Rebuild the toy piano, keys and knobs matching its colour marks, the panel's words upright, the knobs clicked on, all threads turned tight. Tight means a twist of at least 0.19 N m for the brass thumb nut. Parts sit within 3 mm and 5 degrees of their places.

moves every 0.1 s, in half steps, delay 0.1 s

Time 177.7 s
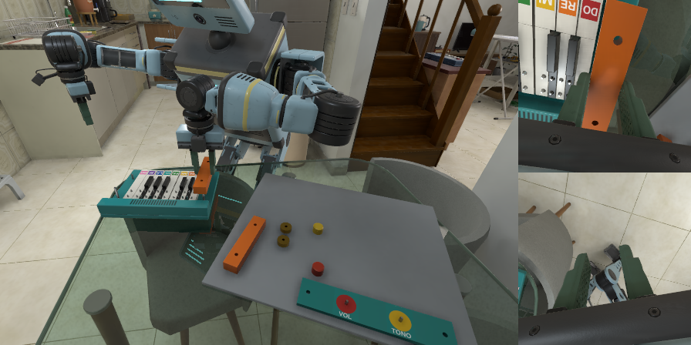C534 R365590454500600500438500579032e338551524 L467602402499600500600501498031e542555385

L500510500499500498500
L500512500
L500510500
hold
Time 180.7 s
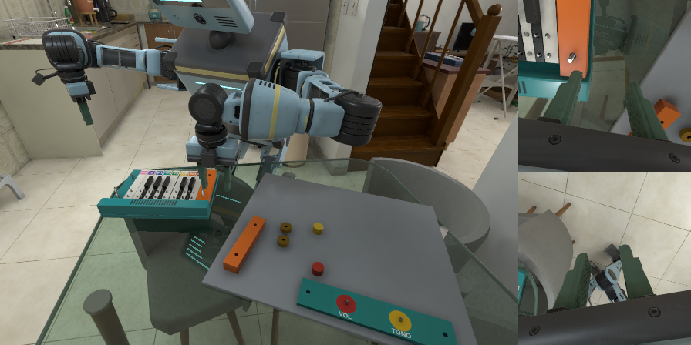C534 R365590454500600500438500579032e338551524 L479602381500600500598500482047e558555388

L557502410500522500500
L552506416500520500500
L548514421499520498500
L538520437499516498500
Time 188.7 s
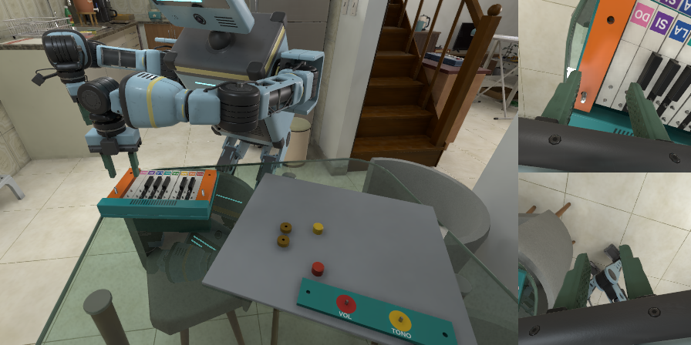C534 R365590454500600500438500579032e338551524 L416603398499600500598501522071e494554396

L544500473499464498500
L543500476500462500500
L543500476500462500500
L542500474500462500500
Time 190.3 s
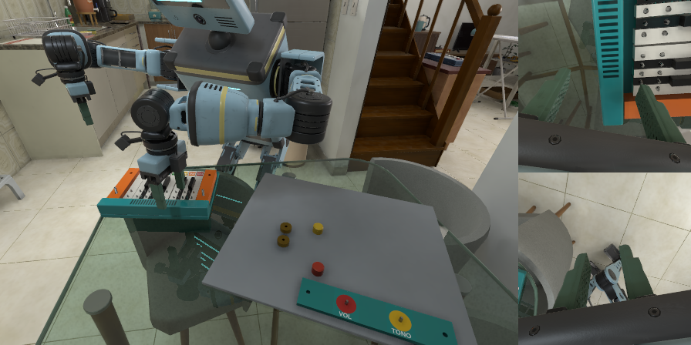C534 R365590454500600500438500579032e338551524 L453603376499600500524500597071e531554385

L543500476500464500500
L543500476500462500500
L542500474500462500500
L542500474500464500500
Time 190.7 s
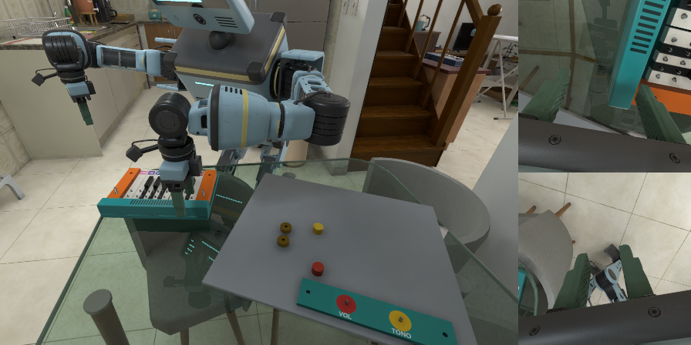C534 R365590454500600500438500579032e338551524 L464603369499600500492500600071e540555385

L544500475500464500500
L544500475500462500500
L542500474501462497500
L542500474501464497500
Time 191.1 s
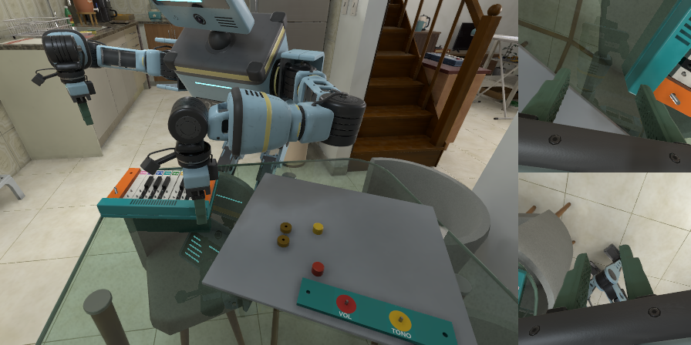C534 R365590454500600500438500579032e338551524 L473603363499600500464500593071e547555386

L543500476500464500500
L544500475500462500500
L544500475500464500500e532496507
L542500474500464500500e532492508
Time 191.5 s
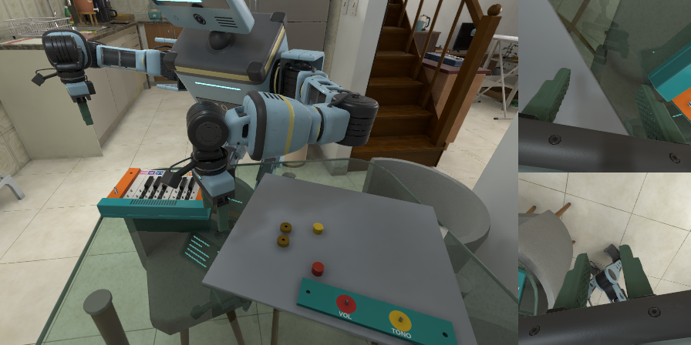C534 R365590454500600500438500579032e338551524 L483604358499600500439499579071e554555387

L542500474500462500500
L543500476499462498500
L543502476499464498500
L544500473500464500500
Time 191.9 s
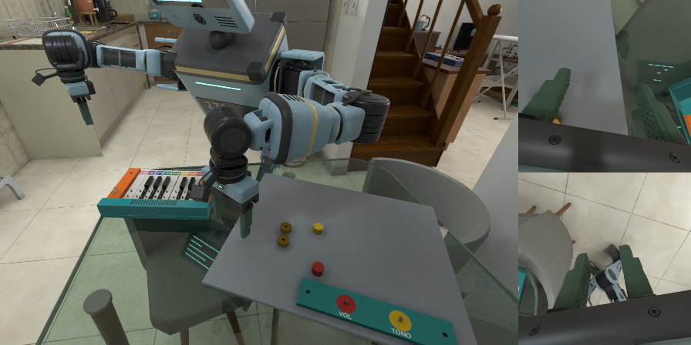C534 R365590454500600500438500579032e338551524 L492603352500600500419500559071e560554388

L544500475500464500500
L543500476500462500500
L542500474500462500500
L542500474499464498500
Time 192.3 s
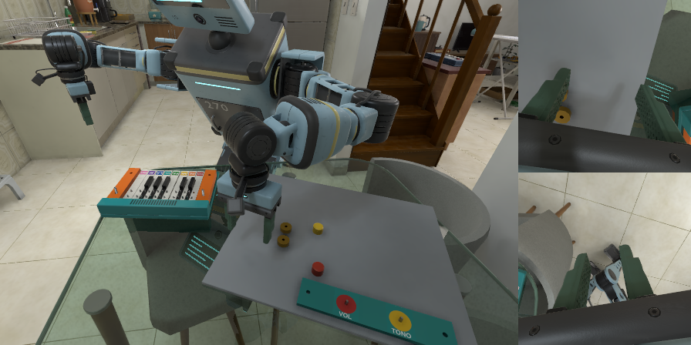C534 R365590454500600500438500579032e338551524 L500603347499600500407499537071e565555390

L544500475499464498500
L544500475500462500500
L542498474500462500500
L542498474500464500500
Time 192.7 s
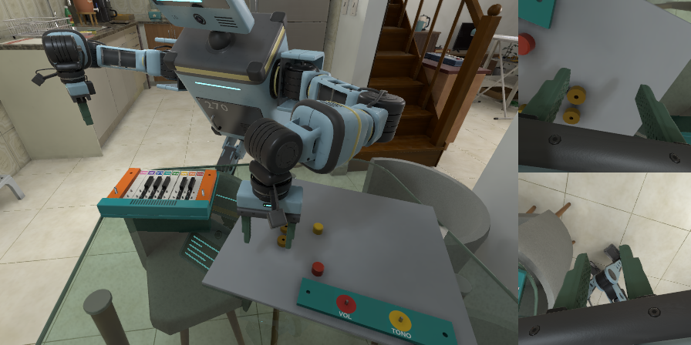C534 R365590454500600500438500579032e338551524 L510604341500600500400500509071e569555391

L543500476500464500500
L543502476499464498500
L544500475499462498500
L544500475500462500500
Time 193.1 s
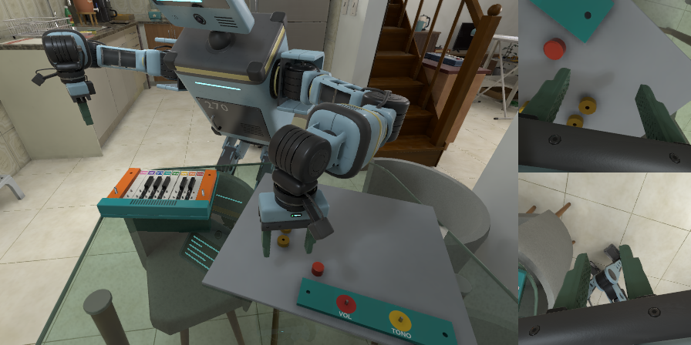C534 R365590454500600500438500579032e338551524 L519604335500600500402500481071e571555393

L542500474500464500500
L542500474499464498500
L543500476499462498500e506492504
L543500476498462501500
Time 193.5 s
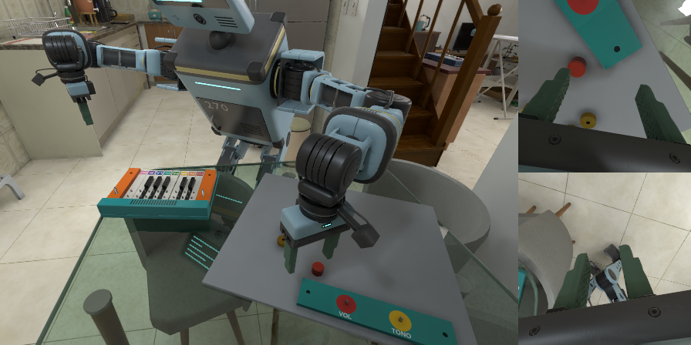C534 R365590454500600500438500579032e338551524 L530604329500600501413500451071e572555393

L544498473498464501500
L544500473500464500500
L539500477500466500500
L523500486499478498500
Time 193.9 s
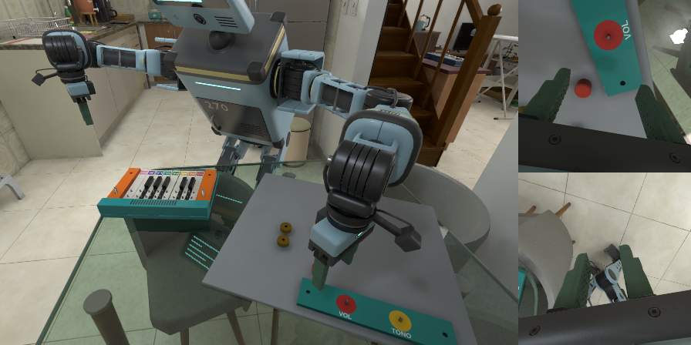C534 R365590454500600500438500579032e338551524 L538603324499600500428500431071e572555393

L507500496
hold
L500500500
L504500499500498500500
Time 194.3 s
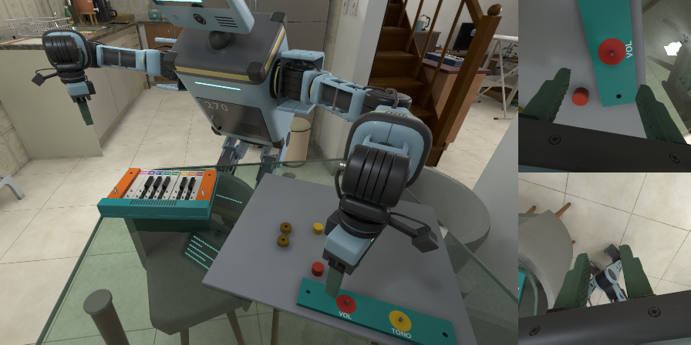C534 R365590454500600500438500579032e338551524 L540603323500600500432500426071e572554393

L520500489500484500500
L535500478500470500500
L540502474500466500500
L541506476500466500500
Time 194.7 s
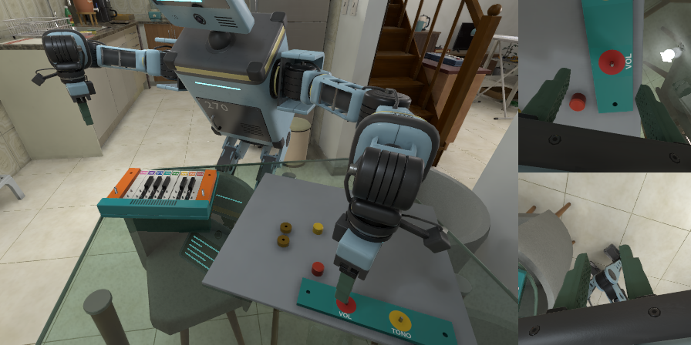C534 R365590454500600500438500579032e338551524 L545603320500600500444500417071e570554392

L539514477500466500500
L534524481499470498500
L523532486499480498500
L512534492500490500500
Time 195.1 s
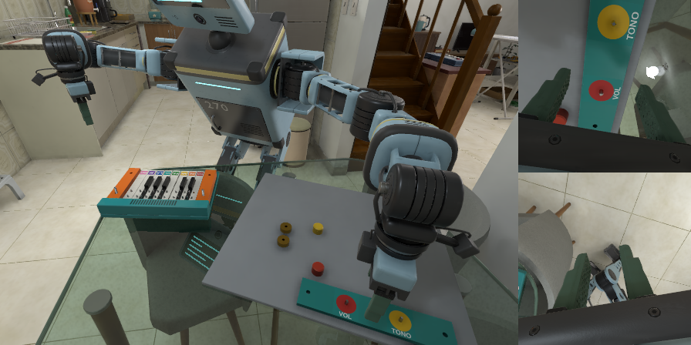C534 R365590454500600500438500579032e338551524 L553608315500600501466501406071e566556391

L503524497
hold
hold
hold
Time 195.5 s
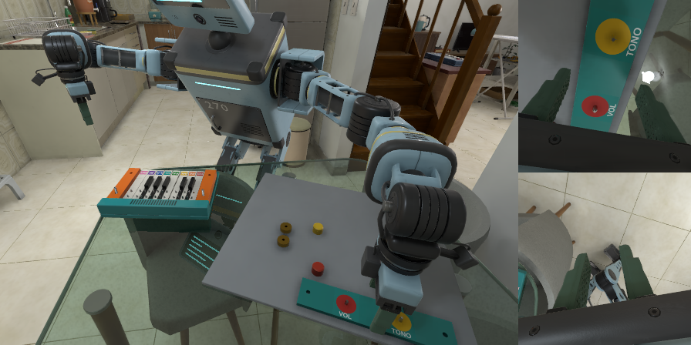C534 R365590454500600500438500579032e338551524 L554611314500600501468500405071e566558390

L501512502
L501526502
L501530502
L500526500
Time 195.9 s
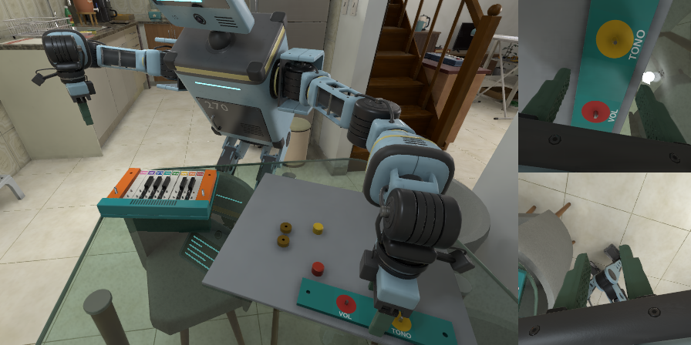C534 R365590454500600500438500579032e338551524 L554616315500600501468501405071e567560391

L500516500
hold
hold
L500500500498500501477
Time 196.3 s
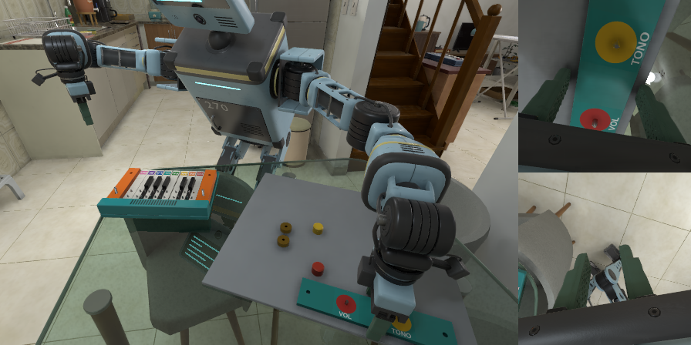C534 R365590454500600500438500579032e338551524 L554618315500600501468500405071e566561391

hold
hold
hold
hold
hold
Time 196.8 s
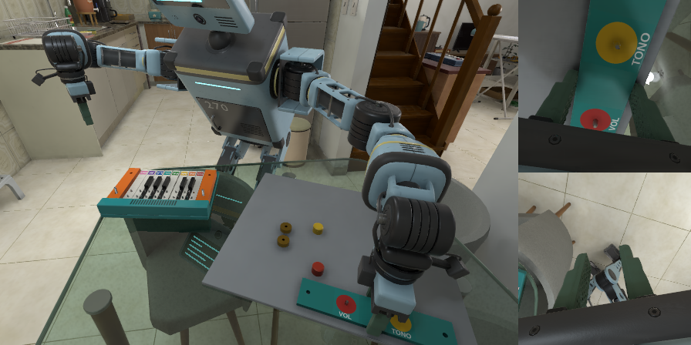C534 R365590454500600500438500579032e338551524 L554618315500600500468500405056e567561391

L500480500500500500490
L498460501
L488440508500508500500
L476430516502518499500
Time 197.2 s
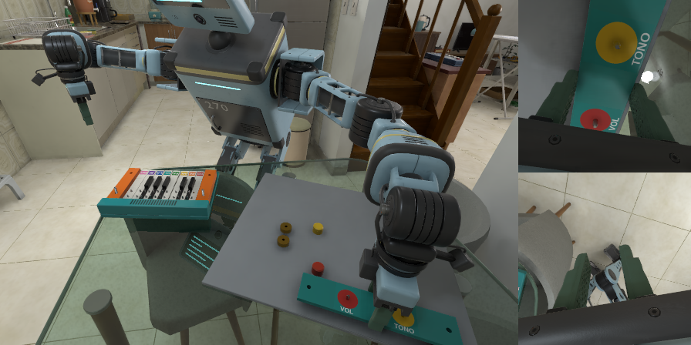C534 R365590454500600500438500579032e338551524 L553610315500600500465500406056e568557391

L462446525500526500500
L449472531500534500500
L446490534500538500500
L446498534503538501500
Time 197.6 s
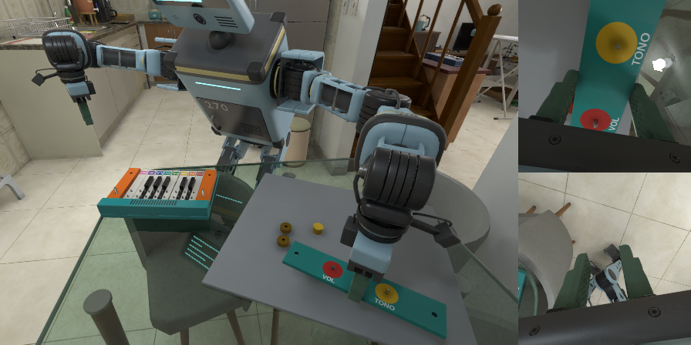C534 R365590454500600500438500579032e338551524 L543602322500600499444500417056e572555393

L446502534503536501500e508496506
L446500534501536502500
L448498534500538500500
L446500534500538500500
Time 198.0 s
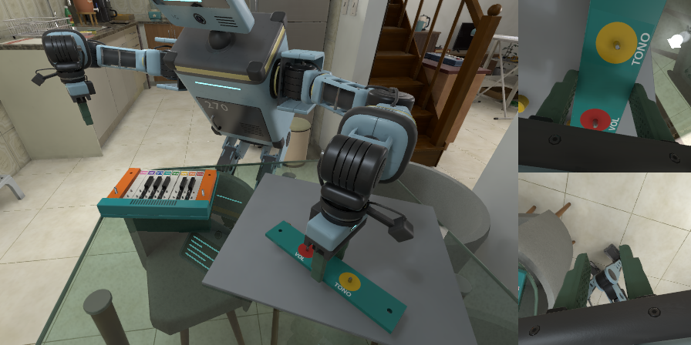C534 R365590454500600500438500579032e338551524 L530602330500600500420500439056e574554394

L446500534501536502500
L446500534501536502500
L446500534500538500500
L445500533500538500500
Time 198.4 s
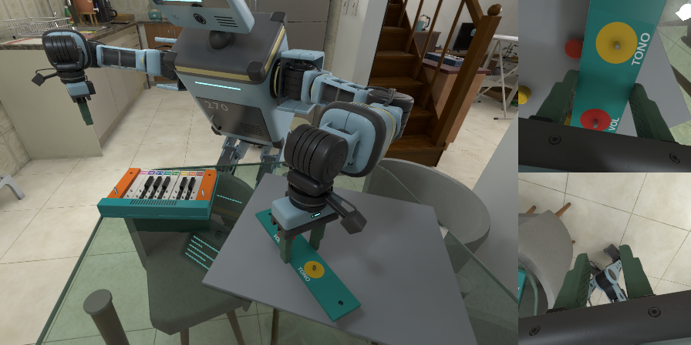C534 R365590454500600500438500579032e338551524 L519603337500600499408500461056e573555393

L445500533502536499500
L446500534502536499500
L446498534501538502500e485494494
L448498534501538502500
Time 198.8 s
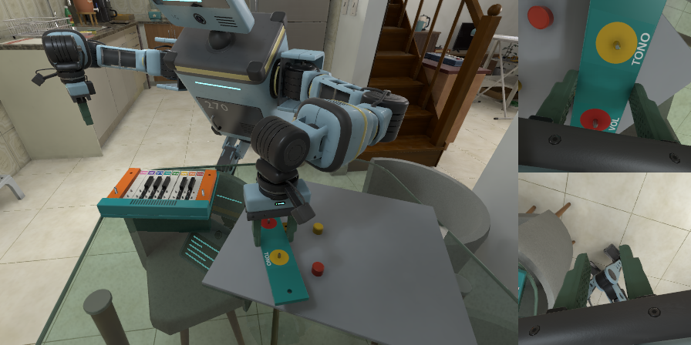C534 R365589454500600500438500579032e338551524 L506602346499600500400499492056e569555392

L446498534500536500500
L446500534500536500500
L446500534501538502500
L446500534501538502500
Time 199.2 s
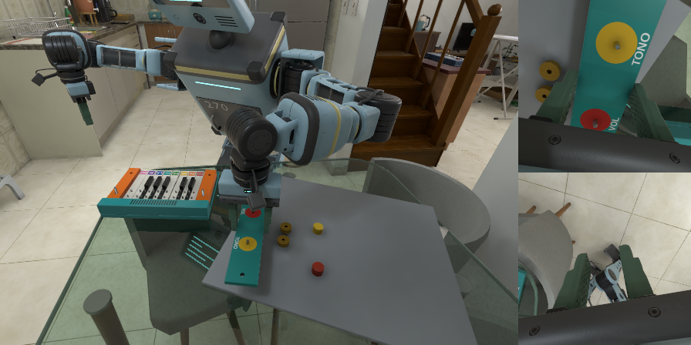C534 R365590454500600500438500579032e338551524 L494603354499600500402499521056e564555390

L446500534500536500500
L445500533500536500500
L446500534500536500500
L446498534500538500500e463492491
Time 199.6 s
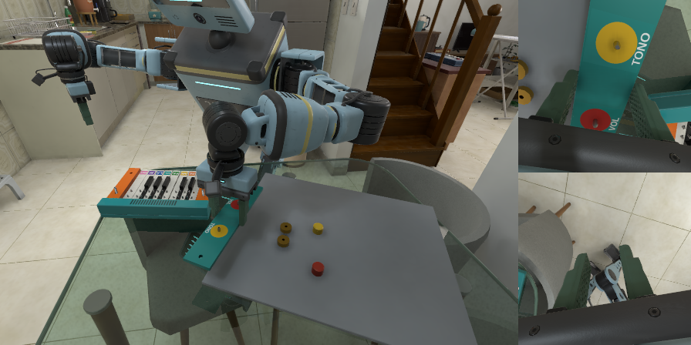C534 R365590454500600500438500579032e338551524 L484603360500600500410500544056e556555387

L446498534500538500500
L446498534501536502500
L448500534501536502500
L447500532500538500500
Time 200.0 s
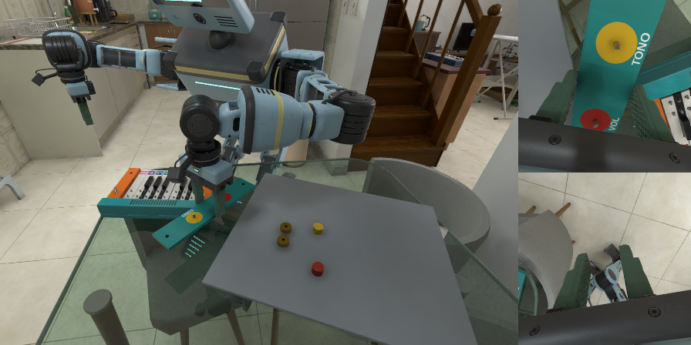C534 R365590454500600500438500579032e338551524 L472603368499600500426499568056e548554386

L445500533500538500500
L446500534500536500500
L446500534499536503500
L446498534499536503500
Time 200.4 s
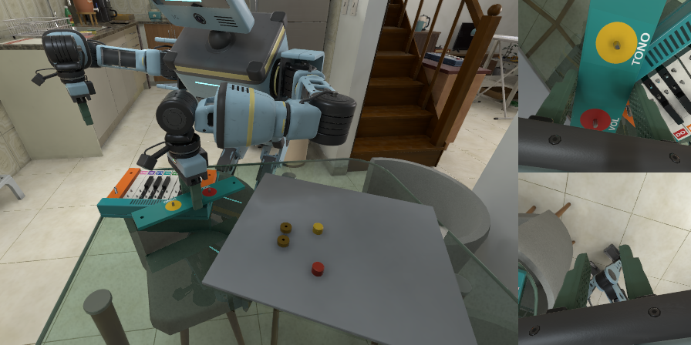C534 R365590454500600500438500579032e338551524 L459603377499600500452500588056e537554385

L446498534500538500500
L446500534500538500500
L448500534500536500500e449492504
L447500532500536500500
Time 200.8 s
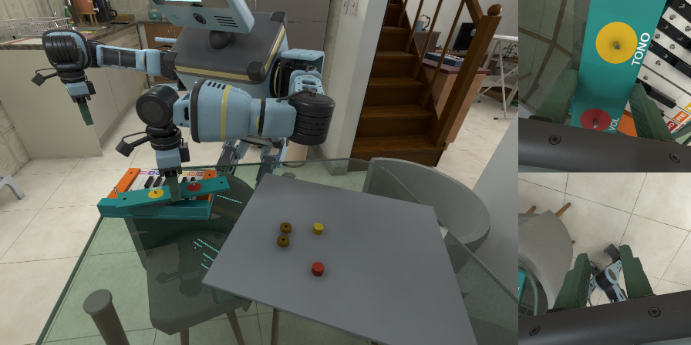C534 R365590454500600500438500579032e338551524 L449603383499600500475500597056e526554386

L451500531500534500500
L457504529501530502500
L465508522501524502500
L477510514500516500500
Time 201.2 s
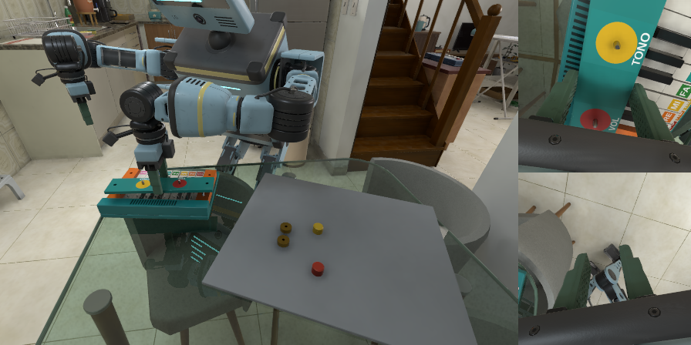C534 R365590454500600500438500579032e338551524 L438604390499600500499500600056e517554387

L490508508
L496502501
hold
L500498500
hold
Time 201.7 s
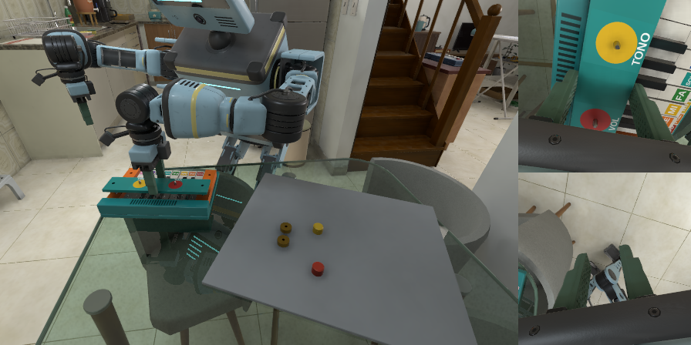C534 R365590454500600500438500579032e338551524 L438605391499600500501500600056e515555388

L500502500
L500506500
L500508500
L500510500
L500510500
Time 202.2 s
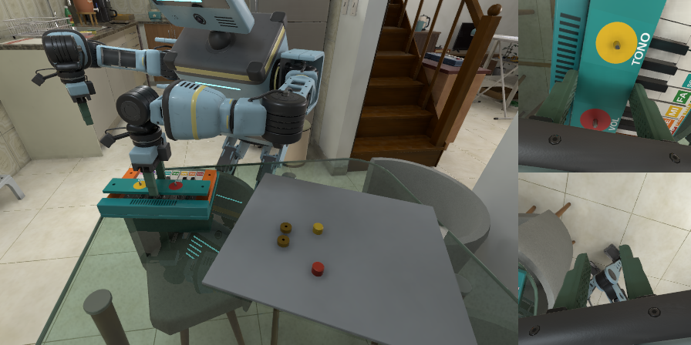C534 R365590454500600500438500579032e338551524 L438606391499600500501500600056e515556388

L500510500
hold
hold
hold
